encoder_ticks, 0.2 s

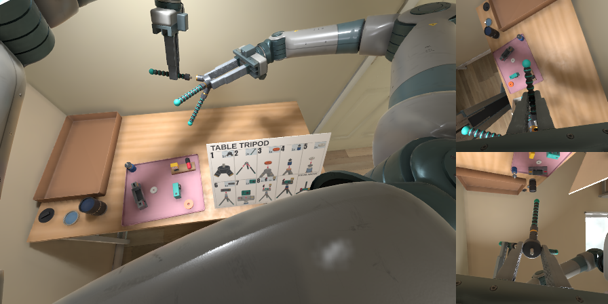R joints 86 57 -109 93 1 59 78, 572 -172 1223, -11 99 -12, -98 -9 18, 40. L joints 102 -8 -102 53 111 -103 120, 634 -72 1233, -21 22 -95, 84 -46 -29, 13. Torso joints 904. Base. Camera 118 -31 1611, 44 -19 -87, -40 -92 0
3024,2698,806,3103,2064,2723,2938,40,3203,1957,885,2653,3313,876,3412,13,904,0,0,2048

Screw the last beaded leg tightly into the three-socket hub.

3023,2698,807,3103,2065,2724,2938,31,3205,1947,888,2645,3313,871,3412,7,904,0,0,2048
